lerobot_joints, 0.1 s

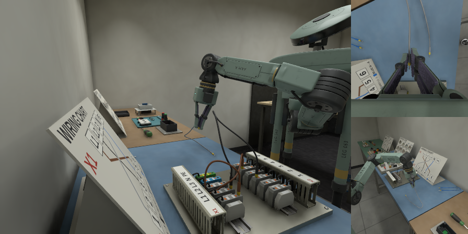R joints -23 112 68 105 70 93 36, 605 -291 132, 14 -17 -98, -80 56 -21, 6. Torso joints 556. Base. Camera 1168 170 307, -67 -72 -19, -73 69 -2
{"j1.pos": -22.9, "j2.pos": 112.4, "j3.pos": 68.5, "j4.pos": 105.4, "j5.pos": 70.0, "j6.pos": 93.2, "j7.pos": 36.2, "grip.pos": 5, "t1.pos": 556.3, "forward.pos": 0.0, "left.pos": 0.0, "turn_left.pos": 0.0}

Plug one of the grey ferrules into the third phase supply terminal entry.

{"j1.pos": -25.4, "j2.pos": 112.4, "j3.pos": 60.3, "j4.pos": 106.1, "j5.pos": 72.5, "j6.pos": 93.5, "j7.pos": 25.6, "grip.pos": 0, "t1.pos": 554.8, "forward.pos": 0.0, "left.pos": 0.0, "turn_left.pos": 0.0}
